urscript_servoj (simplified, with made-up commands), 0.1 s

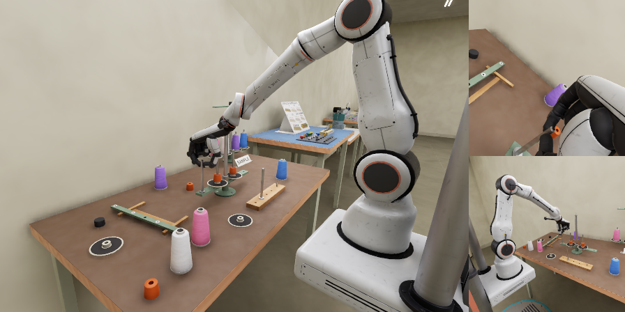R joints 2 11 116 38 19 -60, 659 45 162, 8 2 -100, 96 26 9, 0, tips 25 52 152, 27 77 155, 9 64 89, -15 61 80, -31 59 72. Torso joints 438. Base. Camera -11 640 458, 62 -74 -27, -76 -65 3
servoj([0.0336, 0.1930, 2.0299, 0.6719, 0.3270, -1.0412])
rq_move(255)
set_thumb([0.025, 0.052, 0.152])
set_index([0.027, 0.077, 0.155])
set_middle([0.009, 0.064, 0.089])
set_ring([-0.015, 0.061, 0.080])
set_little([-0.031, 0.059, 0.072])
set_torso([0.438])
set_base([0.000, 0.000, 0.0000])

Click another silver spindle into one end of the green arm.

servoj([0.0317, 0.1886, 2.0259, 0.6294, 0.3383, -1.0061])
set_thumb([0.028, 0.076, 0.141])
set_index([0.031, 0.053, 0.141])
set_little([-0.030, 0.059, 0.073])
set_torso([0.437])
set_base([0.000, 0.000, 0.0001])
